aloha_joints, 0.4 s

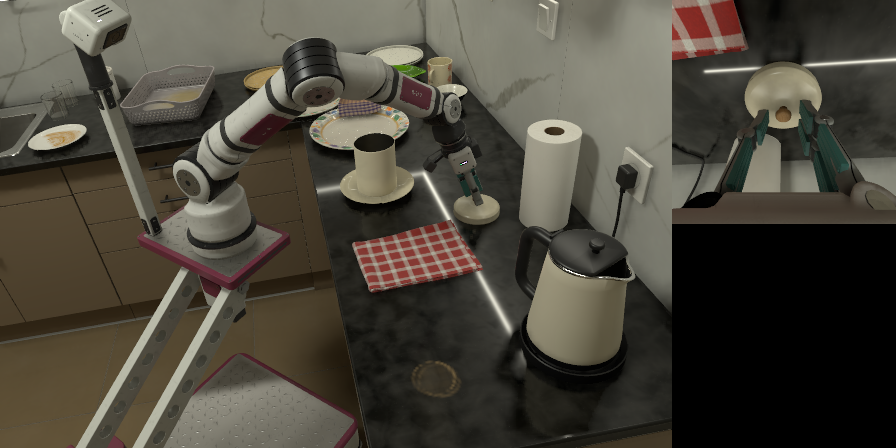R joints -97 -48 -128 99 -61 40 46, 689 -462 57, 23 -25 -94, 75 66 1, 38. Torso joints 399. Camera -383 -950 816, 61 54 -58, 60 -79 -11
[-1.686, -0.836, -2.237, 1.734, -1.072, 0.702, 0.806, 0.32, 0.399]

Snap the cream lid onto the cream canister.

[-1.693, -0.846, -2.247, 1.732, -1.087, 0.692, 0.816, 0.32, 0.399]
